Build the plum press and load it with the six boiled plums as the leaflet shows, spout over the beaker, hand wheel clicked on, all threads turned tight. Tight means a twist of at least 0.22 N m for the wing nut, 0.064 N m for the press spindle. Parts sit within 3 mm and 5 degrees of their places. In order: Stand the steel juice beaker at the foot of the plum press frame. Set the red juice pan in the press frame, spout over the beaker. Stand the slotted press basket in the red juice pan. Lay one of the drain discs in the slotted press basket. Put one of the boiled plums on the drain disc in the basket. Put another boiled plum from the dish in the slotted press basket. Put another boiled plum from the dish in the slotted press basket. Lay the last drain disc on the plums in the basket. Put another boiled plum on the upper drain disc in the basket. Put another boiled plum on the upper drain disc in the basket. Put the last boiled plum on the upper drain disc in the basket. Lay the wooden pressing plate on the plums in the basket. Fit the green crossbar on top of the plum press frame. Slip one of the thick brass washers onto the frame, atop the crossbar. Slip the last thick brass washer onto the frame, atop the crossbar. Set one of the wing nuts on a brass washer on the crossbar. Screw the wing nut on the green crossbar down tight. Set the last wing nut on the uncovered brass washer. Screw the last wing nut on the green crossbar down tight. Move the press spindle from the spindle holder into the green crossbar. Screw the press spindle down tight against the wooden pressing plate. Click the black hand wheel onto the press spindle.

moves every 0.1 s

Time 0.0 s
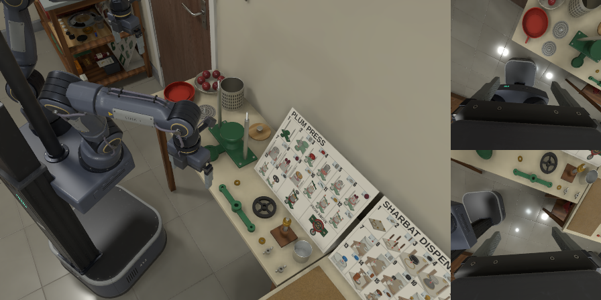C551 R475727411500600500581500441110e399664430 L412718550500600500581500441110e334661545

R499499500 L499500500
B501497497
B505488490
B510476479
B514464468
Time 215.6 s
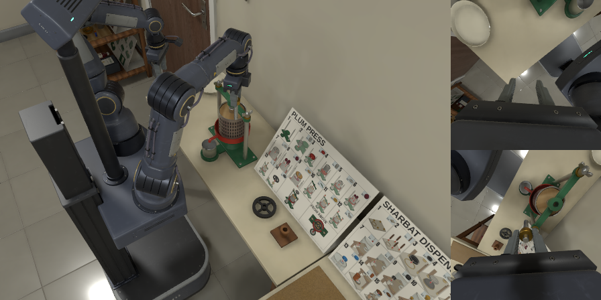C551 R508726489500600500533500594027e468659420 L436752554500600500476500403043e368664528

R493482550501494500500
R494486547500494500500
R495491541500495500500
R497496530501496500500
R498500518
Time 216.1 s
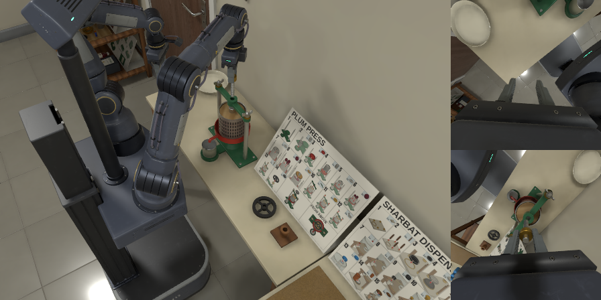C551 R505722510500600500525500597027e471662439 L436752554500600500476500403043e368664528

R499502507501499500500
R499502502
hold
R500500499
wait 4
R499499498
hold
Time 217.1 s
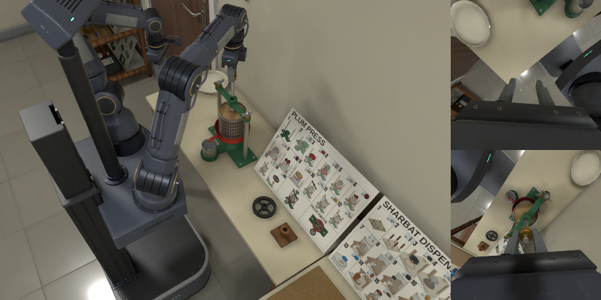C551 R505723512500600500524500597027e471663441 L436752554500600500476500403043e368664528

hold
R500499498
hold
hold
R499503499
R499508499
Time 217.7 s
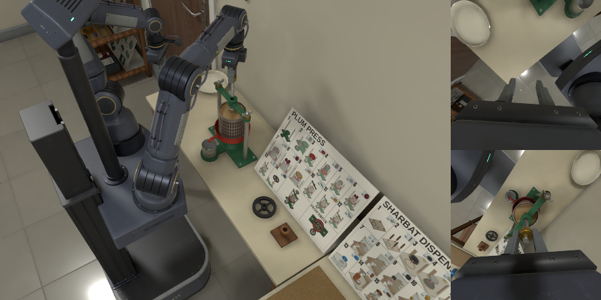C551 R505723511500600500524500597027e471663441 L436752554500600500476500403043e368664528

R499511499e497500503
R499511499e497500503
R499511499
R500511499
R500508499
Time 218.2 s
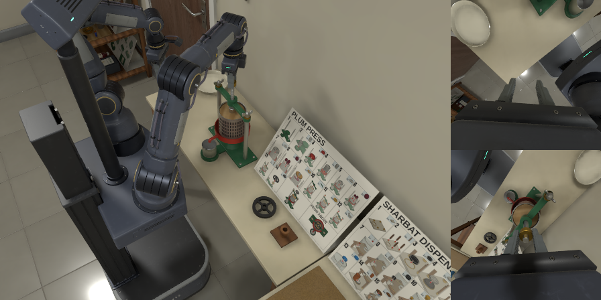C551 R505730511500600500524500597027e471663442 L436752554500600500476500403043e368664528

R500504499500503500500
R500501499500523499500
R500501499500545499500
R500501499500557500500
R500501498500558500500
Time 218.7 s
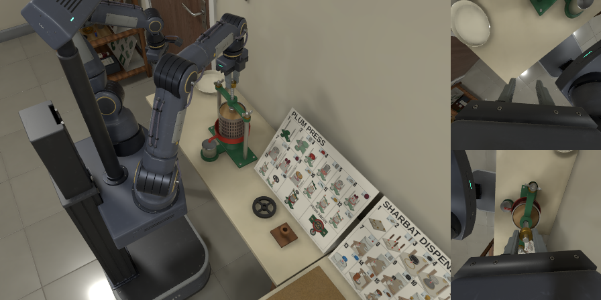C551 R505731512500600500576500566027e468662443 L436752554500600500476500403043e368664528

R499501498500559500500e486499508
R499501498500558500500
R499501498500544500500
R499501498500529500500
R499500498500514500500
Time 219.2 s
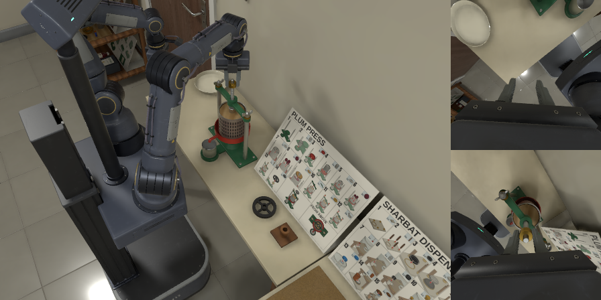C551 R506731512500600500600500498027e463662446 L436752554500600500476500403043e368664528

hold
hold
R498501498500500500519
hold
hold
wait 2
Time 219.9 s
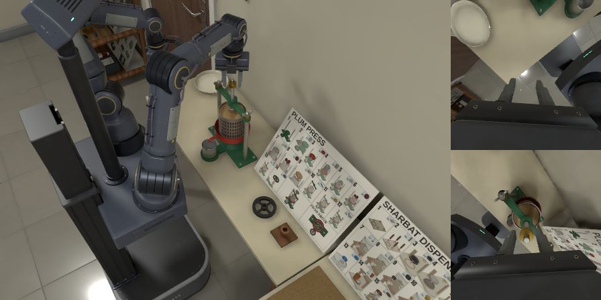C551 R505731512500600500600500494046e463662446 L436752554500600500476500403043e368664528

hold
R501500497
R505502492
R508505488
R507504496
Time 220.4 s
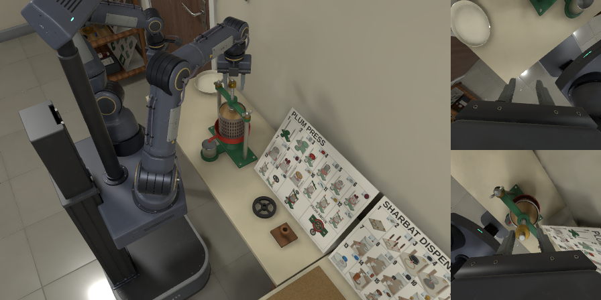C551 R507733509500600500600500494046e463662445 L436752554500600500476500403043e368664528

R504502509
R503501518
R506501519
R512500512
R519500504
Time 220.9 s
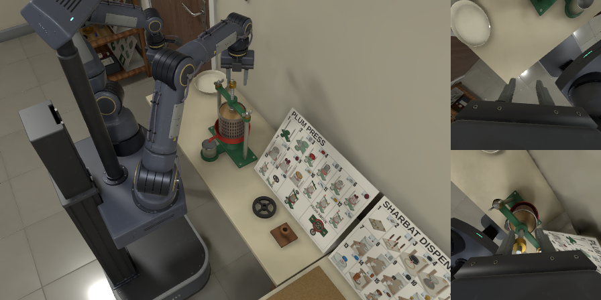C551 R511733517500600500600500494046e466665452 L436752554500600500476500403043e368664528

R521500494
R519500486
R510500481
R502500476
R495500477e493492486
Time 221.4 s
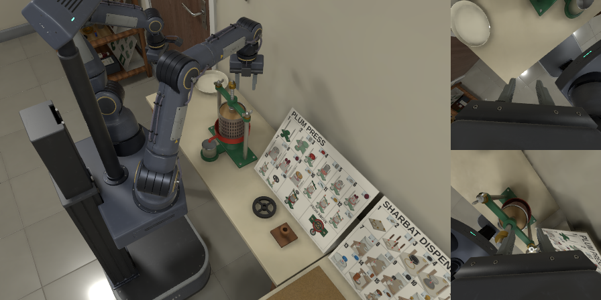C551 R517734511500600501600500493045e469665450 L436752554500600500476500403043e368664528

R491500480
R485500486
R478500493
R478500503
R482500511
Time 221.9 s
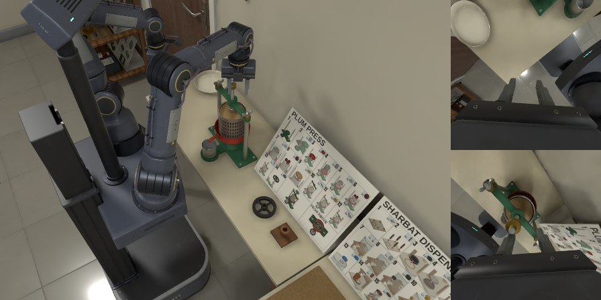C551 R510734505500600500600500494046e464661444 L436751553500600500476500403043e368664528

R489500518
R497500521
R503500519
R506500516
R513500512
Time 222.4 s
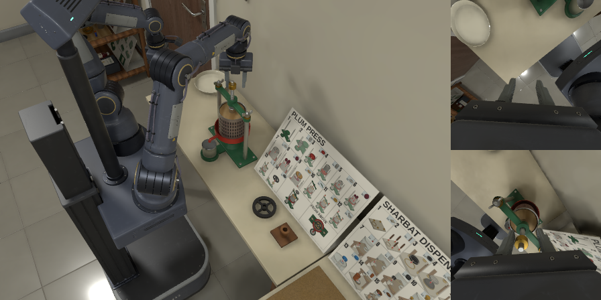C551 R509735516500600500600500494046e465664451 L436752554500600500476500403043e368664528

R520500504
R521501493
R517501485
R509500480
R501500476
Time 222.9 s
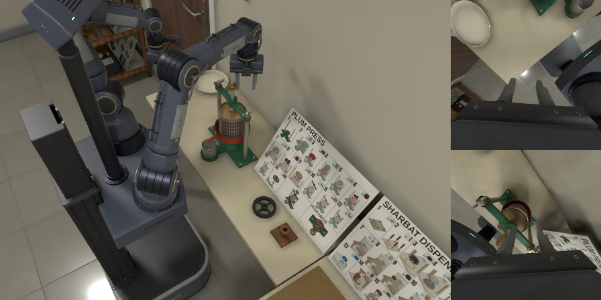C551 R518735512500600500600500493046e469665452 L436752554500600500476500403043e368664528

R494500478
R491500480
R484500486
R478500494
R478500504
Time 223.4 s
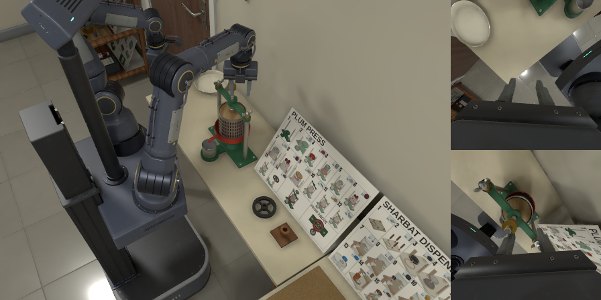C551 R511736505500600500600500493046e466662443 L436752553500600500476500403043e368664528

R483500512
R490500518
R498500520e498506519
R503500519
R507500517
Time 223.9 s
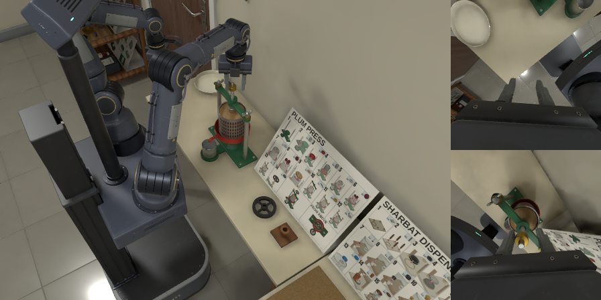C551 R508736514500600500600500494046e464664450 L436752554500600500476500403043e368664528

R514500511
R520500503
R521501493
R517501485
R509500480
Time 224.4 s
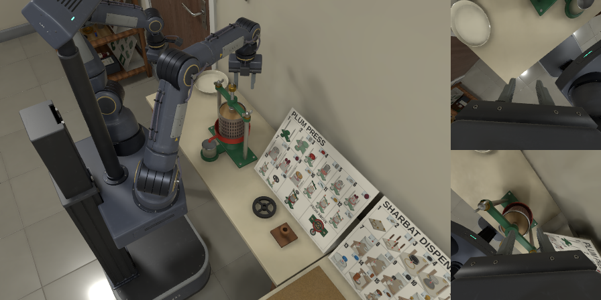C551 R517737514500600501600500493045e469666453 L436752554500600500476500403043e368664528

R500500476
R494500477
R490500480
R483500486
R478500495
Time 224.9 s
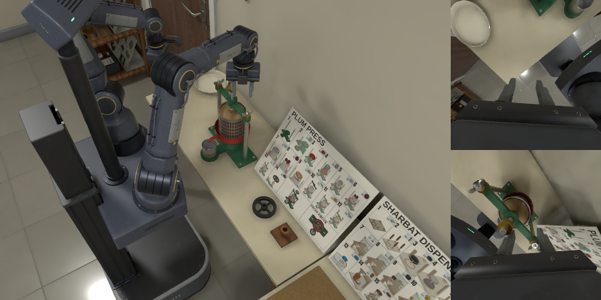C551 R513737505500600500600500493046e466662445 L436752553500600500476500403043e368664528

R479500505
R483500513
R490500519
R498500520
R504501518
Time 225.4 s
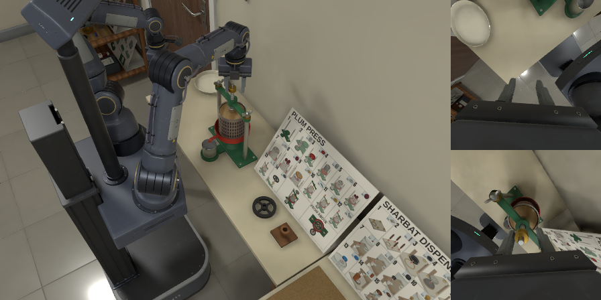C551 R508738511500600500600500494046e465663448 L436752554500600500476500403043e368664528

R505500515500499500500
R498497502500492500500
R491494488500485500500
R489494485501480500500e495492483
R493496491501481500500
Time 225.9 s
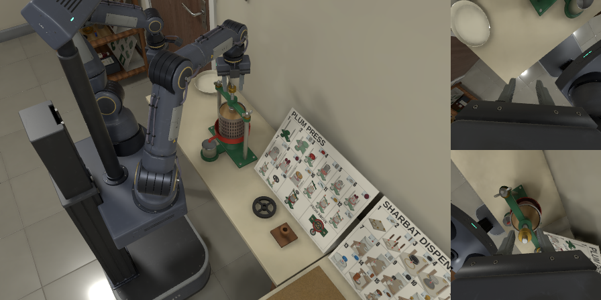C551 R506736512500600500599500515046e465663447 L436752553500600500476500403043e368664528

R497499496500487500500
hold
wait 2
R499499499500500500460
R499499499500500500460
R500499499500500500460
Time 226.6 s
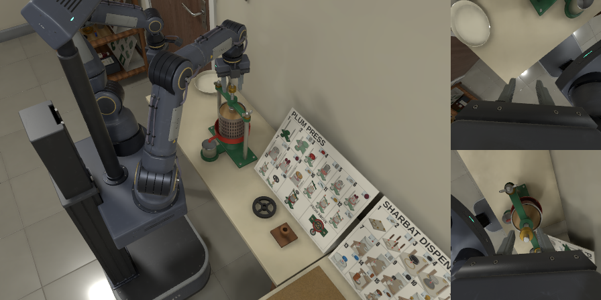C551 R505736511500600500597500523046e465662446 L436752554500600500476500403043e368664528

hold
R500500498500500499460
R499500498500500500472
R499500498500504500500
R499500498500523500500
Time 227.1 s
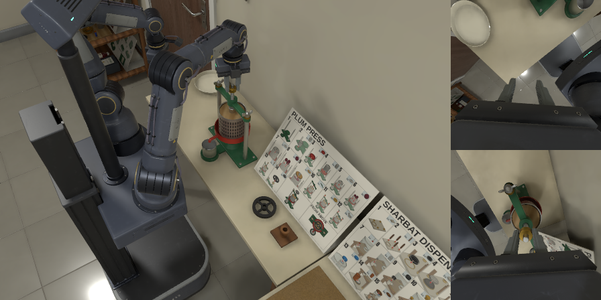C551 R506736511500600500598500521027e465662446 L436752554500600500476500403043e368664528

R499500498500545500500
R499500498500557500500
R499500498500559500500e484501511
R498500498500560500500
R498500499500559500500
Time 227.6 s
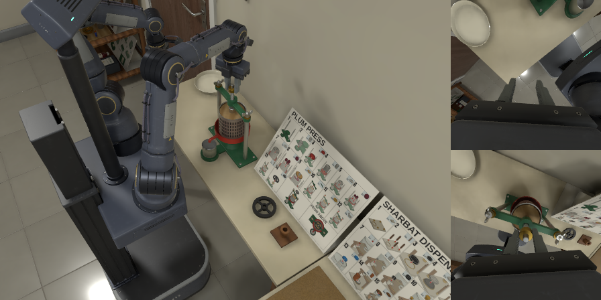C551 R506736511500600500576500435027e458663450 L436752554500600500476500403043e368663528

R498499499500559500500
R498499499500559500500
R498499499500560500500e482506515
R498499499500559500500
R498499499500559500500
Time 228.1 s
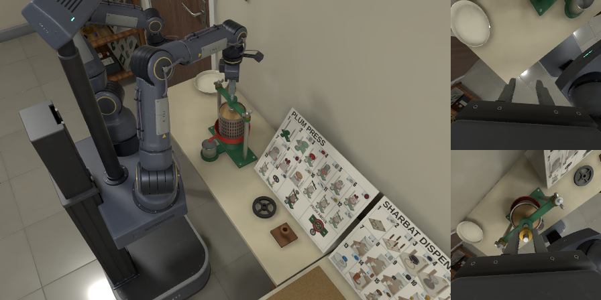C551 R506737511500600500483500401027e451665457 L436752554500600500476500403043e368664528

R498499499500560500500
R499499498500559500500e482510519
R500499498500561500500
R500500497500560500500
R499500497500558500500
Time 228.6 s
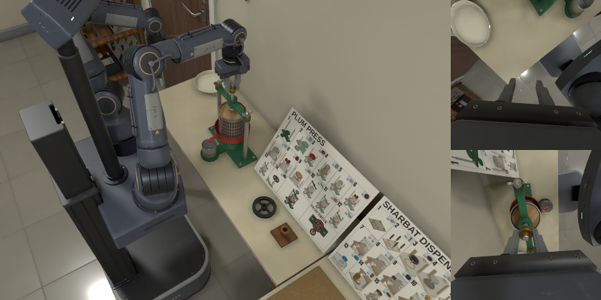C551 R506736512500600500406500465028e442670465 L436752554500600500476500403043e368664528

R499500497500545500500
R499500498500530500500
R499500498500517500500
R499500499500510500500
R499500498500507500500
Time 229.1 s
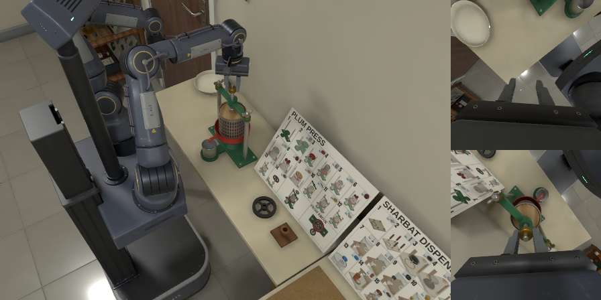C551 R506736511500600500401500514027e439673469 L436752554500600500476500403043e368664528

R499500498500506500500
hold
hold
R499500499500501500519
hold
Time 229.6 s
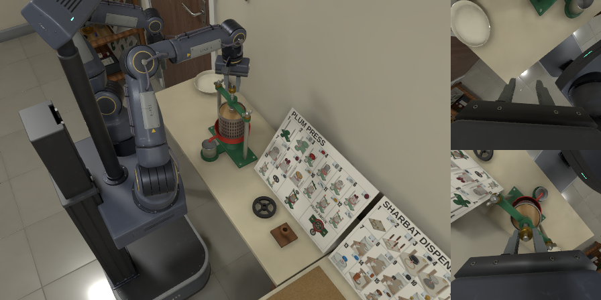C551 R506736511500600500402500518027e439673470 L436752554500600500476500403043e368664528

hold
hold
hold
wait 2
R499499498
hold
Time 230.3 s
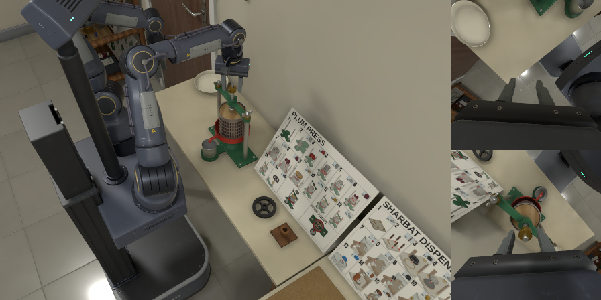C551 R505737511500600500402500519046e439673470 L436752554500600500476500403043e368664528

hold
hold
R500492498500500500540
R500485496500498500540
R503484488500495500540
R507489477500491500540e502491488
